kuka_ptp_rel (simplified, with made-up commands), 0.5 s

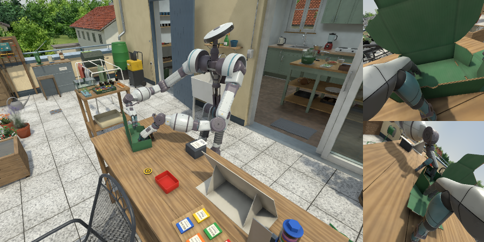R joints 23 51 -14 82 95 -69 -76, 624 -445 39, 16 13 -98, 36 92 18, 117, tips 22 -10 153, 30 126 154, 6 128 154. L joints 45 10 -54 84 22 -64 52, 698 -165 17, -7 -29 -95, -99 14 3, 85, tips 22 13 152, 21 -132 152, 9 -55 93. Torso joints 568. Base. Camera 1408 971 934, -62 -62 -49, -70 72 -2

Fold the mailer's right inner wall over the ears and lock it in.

R: PTP_REL {A1 1.35, A2 -1.53, A3 -1.60, A4 1.44, A5 -2.21, A6 0.91, A7 2.81}
R: GRIP(75.7)
R: SET_thumb({thumb_x 0.2, thumb_y 17.5, thumb_z 0.3})
R: SET_index({index_x -0.2, index_y -17.2, index_z 0.3})
R: SET_middle({middle_x 0.1, middle_y -17.6, middle_z -0.1})
L: GRIP(82.1)
L: SET_index({index_x 0.9, index_y 0.4, index_z 0.1})
